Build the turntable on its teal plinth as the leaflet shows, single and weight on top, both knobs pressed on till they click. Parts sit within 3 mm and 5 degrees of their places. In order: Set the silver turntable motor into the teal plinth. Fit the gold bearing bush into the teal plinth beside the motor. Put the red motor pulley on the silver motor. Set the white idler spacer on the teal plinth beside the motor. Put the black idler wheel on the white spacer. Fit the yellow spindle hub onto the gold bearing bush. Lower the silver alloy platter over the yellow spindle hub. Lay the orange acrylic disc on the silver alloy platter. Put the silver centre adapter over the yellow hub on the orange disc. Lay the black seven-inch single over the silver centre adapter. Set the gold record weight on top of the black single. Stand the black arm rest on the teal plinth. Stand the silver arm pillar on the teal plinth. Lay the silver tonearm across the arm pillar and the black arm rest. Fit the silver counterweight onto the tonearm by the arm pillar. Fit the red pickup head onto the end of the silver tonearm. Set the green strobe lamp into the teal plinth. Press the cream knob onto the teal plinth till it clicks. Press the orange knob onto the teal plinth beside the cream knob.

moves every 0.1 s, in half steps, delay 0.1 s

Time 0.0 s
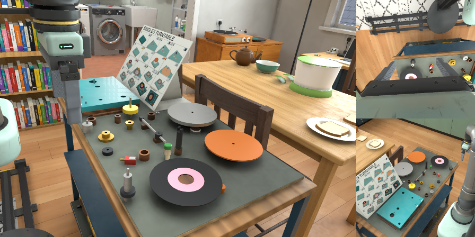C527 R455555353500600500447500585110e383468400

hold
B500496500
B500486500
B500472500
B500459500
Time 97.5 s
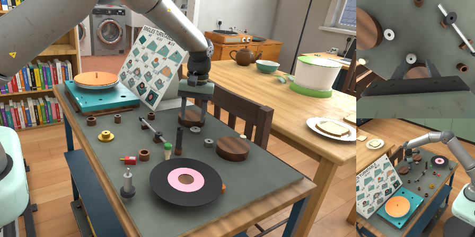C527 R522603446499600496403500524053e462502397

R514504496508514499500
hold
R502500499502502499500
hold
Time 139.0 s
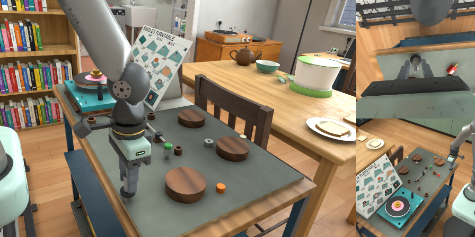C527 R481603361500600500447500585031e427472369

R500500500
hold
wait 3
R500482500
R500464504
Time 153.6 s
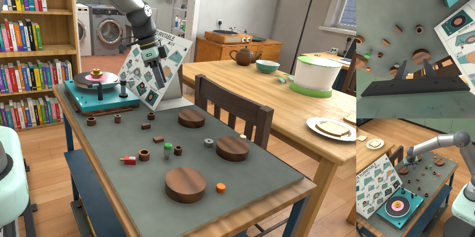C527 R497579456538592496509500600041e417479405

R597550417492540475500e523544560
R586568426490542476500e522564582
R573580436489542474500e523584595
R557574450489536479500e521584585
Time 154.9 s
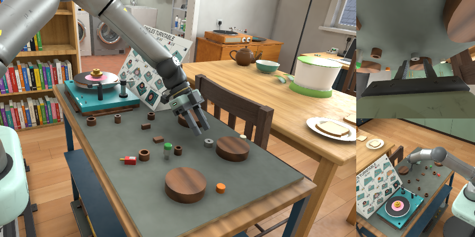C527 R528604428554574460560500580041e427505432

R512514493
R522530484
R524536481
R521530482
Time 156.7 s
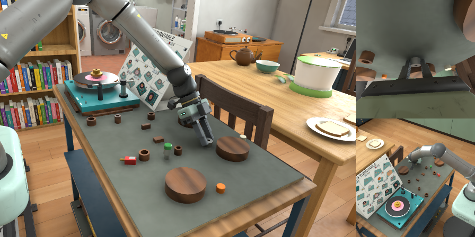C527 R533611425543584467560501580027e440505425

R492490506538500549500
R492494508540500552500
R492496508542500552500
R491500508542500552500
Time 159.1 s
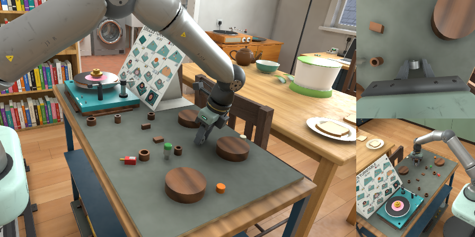C527 R527612429486598511560500580035e464504395

R502500499483500477465
R502500499491500489500
hold
hold
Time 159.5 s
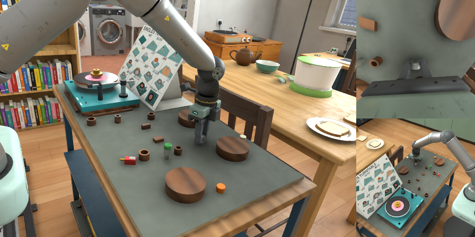C527 R527612429500600500560500580026e459501399

hold
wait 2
R498484501500498500500
R495464504500494500500
R487434514500486500500
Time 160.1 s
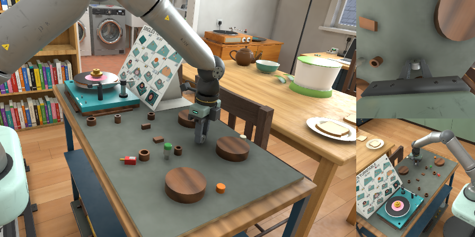C527 R527611430500600500560500580026e459501399

R475414528500476500500
R456410549500466500500
R439422570500460500500
R426446586498458501500
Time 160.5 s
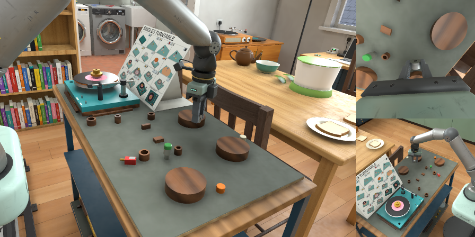C527 R520592438500600501541499591026e448491398

R419468596498460501500
R416480599500460500500
R414482598501460502500
R416480597501460502500e478502525
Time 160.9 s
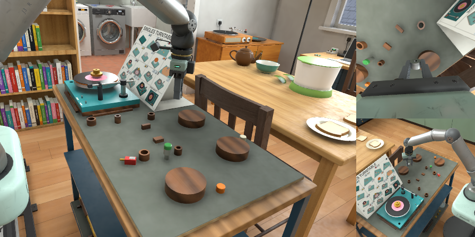C527 R502584459500600500511500599026e440488404

R416480599500460500500
R416482597500460500500
R414484600500458500500
R420500593500454500500
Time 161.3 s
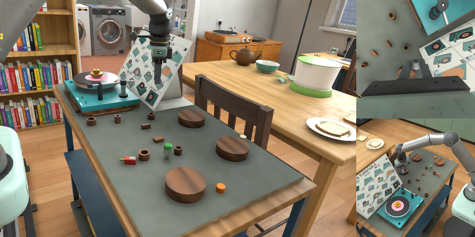C527 R483580481500600499480500598026e435490411

R425516584501452502500
R443538559501460502500
R466550532502472499500
R482542510502486499500
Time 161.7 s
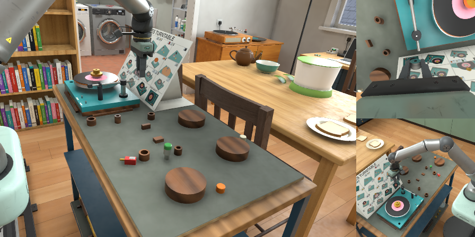C527 R468586496499600499450500586026e434496420

R492524501
R497510499
hold
hold
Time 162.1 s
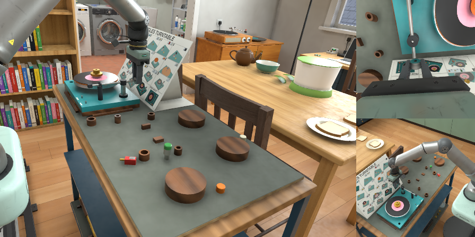C527 R467590497500600500446500584026e434497420

hold
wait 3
R495498493
R488498488499500503500
R484498487
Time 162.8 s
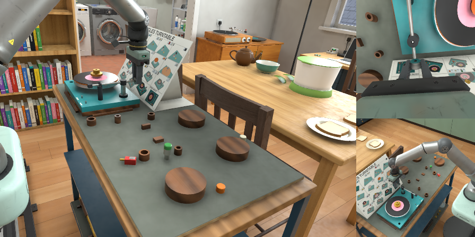C527 R466590496499600500446500584026e434495419

R482500488
R479500487
R477500486
R480500489
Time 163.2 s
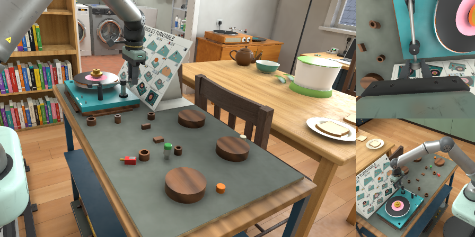C527 R462590493499600499447500584026e432493418

R485500491
R493500494
hold
R500500500
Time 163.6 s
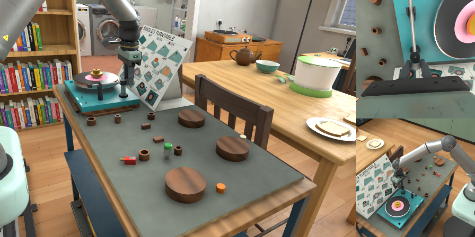C527 R459590491499600499446500584026e431491416

hold
hold
R500500500500500500512
hold
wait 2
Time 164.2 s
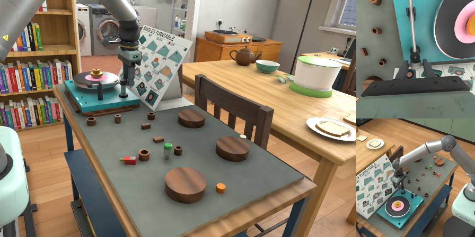C527 R459590491498600499446500584038e431491416

hold
hold
R500484500
R500464500
R500446496
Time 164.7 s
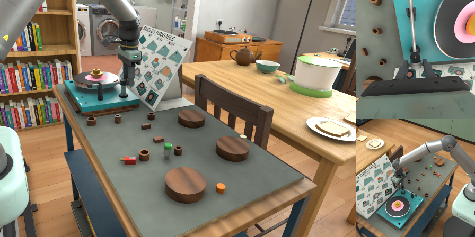C527 R459589491498600499446500584038e430491416

R504440483500504500500
R509446446500512500500
R518456410500520500500
R521470387500522500500
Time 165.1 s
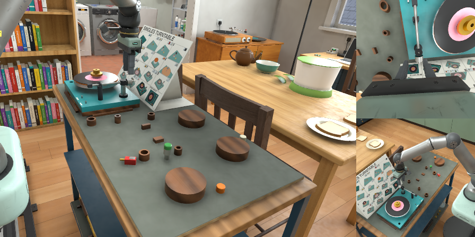C527 R460577486499600500450500587038e427485409

R522486379499522498497
R523502377497520499500
R523516377498516501500
R523524377500514500500
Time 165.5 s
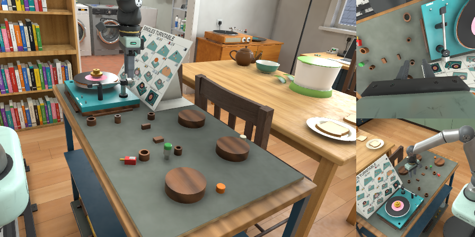C527 R466574457500600500466500594035e420473389

R523526377500514500497
R521526378500514500500
R522528379498516501500
R521538382498516501500
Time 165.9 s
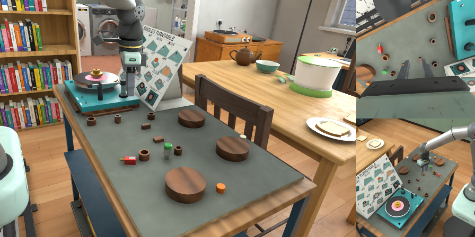C527 R471580429499600501477499597032e416470378

R522554390499516498500
R518568401499518498500
R515574413500520500500
R514566431500516500500
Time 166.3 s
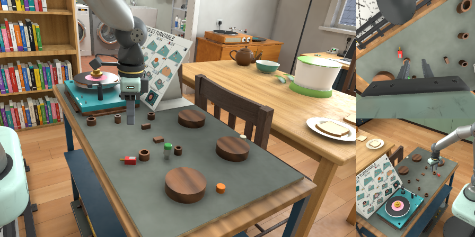C527 R475591408500600500488500599032e418470375

R509550446497510499500
R505532465497508499500
R504518483
R501506493
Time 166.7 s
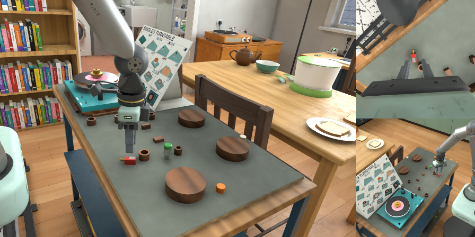C527 R477603396500600500498500600032e426472376

hold
R500500500
hold
hold
R500518500
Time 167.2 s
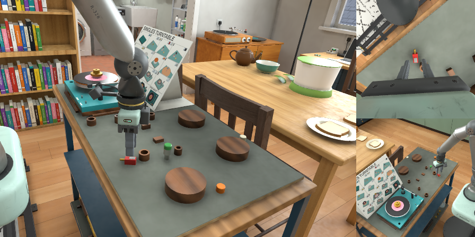C527 R477603395500600500498500600032e426472376

R502536499
R502544499
R500538500
R500522500
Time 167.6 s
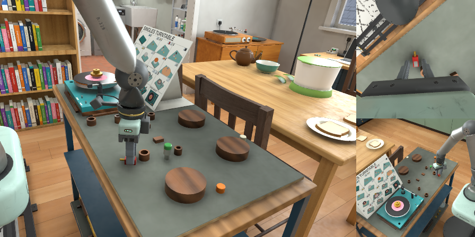C527 R477611395500600500498500600032e431475378

hold
R498500501
R499500503500502500468
R500500500
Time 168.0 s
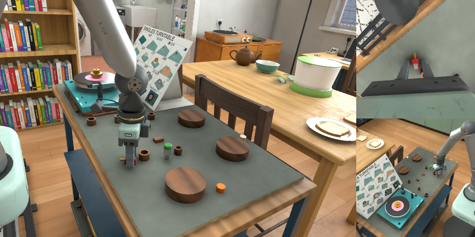C527 R477612395500600500499500600020e434476380

hold
hold
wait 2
R500482500
R499464503500496500500
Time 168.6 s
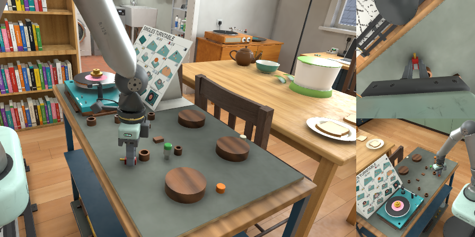C527 R477612395500600500499500600015e432475379

R491456510500478500500
R483454521500460500500
R475456528500442500500
R471460534501430502500
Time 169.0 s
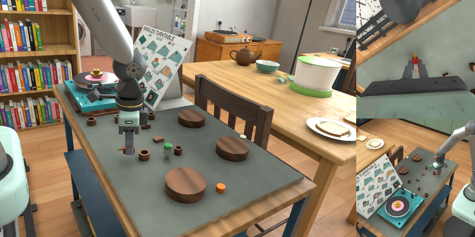C527 R474602398500600500477500597015e423471375

R471464534501428502500
R471464534500428500500
R468464538500428500500
R465466541500426500500
